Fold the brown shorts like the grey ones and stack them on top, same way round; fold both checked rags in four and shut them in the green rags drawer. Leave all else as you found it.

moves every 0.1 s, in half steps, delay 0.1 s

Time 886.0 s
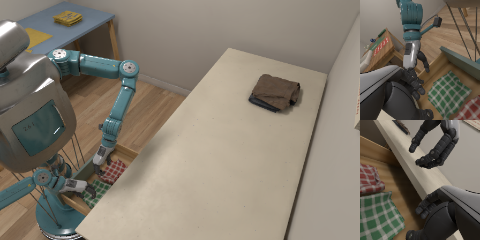C545 R395777400521598496598479495036t515521624i521572625m504572625e307722353 L414756425504600506553493584032t515477624i521430625m504429625e444680506

R519550491497522492500e503528541
R514552493498512495500
R511544494499508497500
R506532496
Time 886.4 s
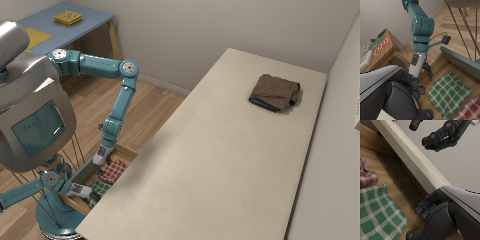C545 R399788398524597491595475481036t515521624i521572625m504572625e308728362 L414755425504600506553493584032t515477624i521430625m504429625e444680506

R503516497501502498500
hold
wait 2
Rt499490500
hold
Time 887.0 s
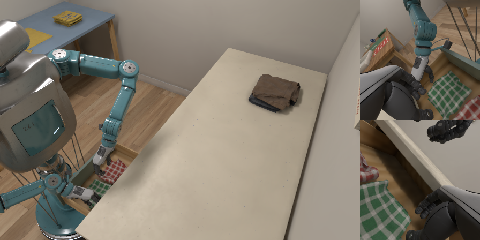C545 R400791398525597491594474480037t515521624i521572625m504572625e308730364 L414756425504600506553493584032t515477624i521430625m504429625e444680506

hold
hold
hold
hold
hold
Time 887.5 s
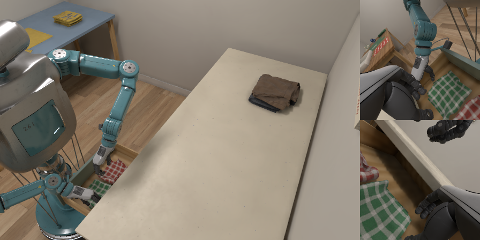C545 R400791398525597491594474480046t514511624i521572625m504572625e308730364 L415756425504600506553493584032t515477624i521430625m504429625e444680506

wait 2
R500504500499500502500
R502508501500500504500
R504514500502500510500
R503516499503500512500
R503516497502500514500
